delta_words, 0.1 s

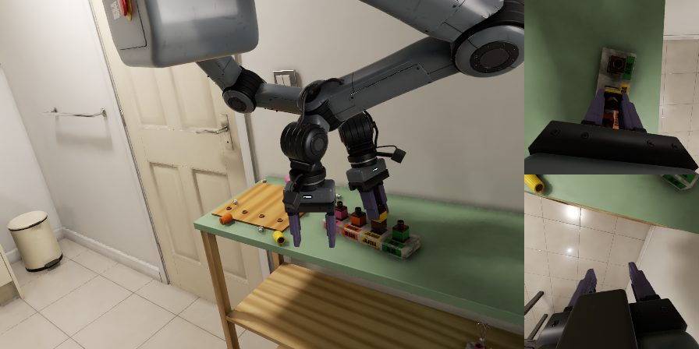R 48 415 678, 0 100 0, 97 0 -26, 60. L 219 457 835, 17 97 -19, -77 0 -64, 27. Base. Camera 538, -5 36 93, 99 14 0

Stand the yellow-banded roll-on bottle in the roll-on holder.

R right 0 L down 10 close 27 B500500500
